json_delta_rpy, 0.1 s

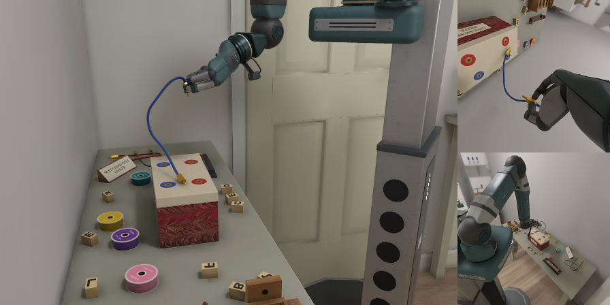R 295 487 1089, 83 43 -36, -51 84 -16, 1, tips 18 34 107, 19 56 107, 6 45 63. Base. Camera -278 1175 1241, 52 -79 -32, -84 -55 -2

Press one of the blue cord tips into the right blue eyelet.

{"arm": {"position": {"x": 10.1, "y": 6.1, "z": -21.4}, "rotation": {"roll": 0.0, "pitch": 0.1, "yaw": -0.9}, "grip": 0.00, "thumb": {"thumb_x": 0.0, "thumb_y": 1.0, "thumb_z": -1.0}, "index": {"index_x": 0.0, "index_y": -1.0, "index_z": -1.0}}}
